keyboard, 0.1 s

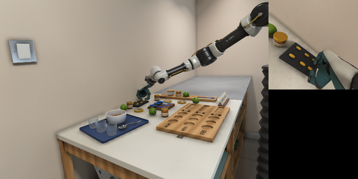R 46 300 1152, 1 100 0, -83 0 56, 9, tips 18 29 107, 18 64 108, 6 43 74, -10 40 66, -22 39 60. Base. Camera 316, -1 18 98, 100 7 0

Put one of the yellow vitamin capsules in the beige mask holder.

> a1 f6 s2 q1 j1 x1
